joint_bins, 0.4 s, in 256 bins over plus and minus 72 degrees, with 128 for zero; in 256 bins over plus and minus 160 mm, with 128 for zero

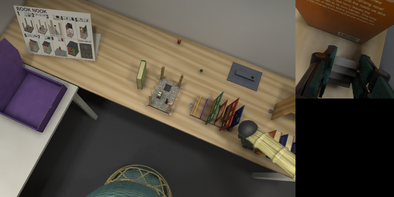R joints 91 72 54 118 60 81 153, 533 -512 49, -6 -41 -91, -99 14 0, 35. Torso joints 763. Base. Camera 251 -23 1332, 28 8 -96, 27 -96 0

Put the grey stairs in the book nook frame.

137 128 131 135 136 140 129 58 128 128 128 128
